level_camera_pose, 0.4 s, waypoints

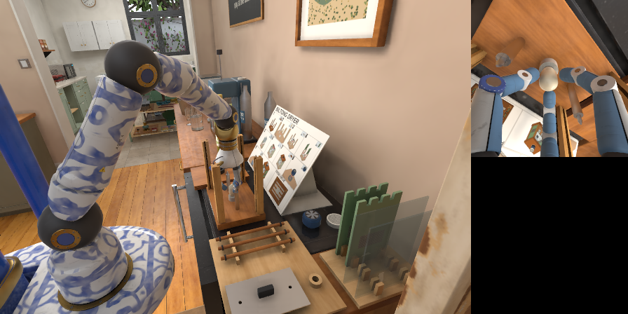R -43 456 708, 0 100 1, -50 -1 87, 31, tips 0 -24 147, 20 12 147, -20 11 146. Base. Camera 539, -3 44 90, 100 6 0
R489614427500600501450499587031t500500500i500500500m500500500 B500500500

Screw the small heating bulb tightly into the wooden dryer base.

R489615427500600501424500564020t500505500i495497500m504498500
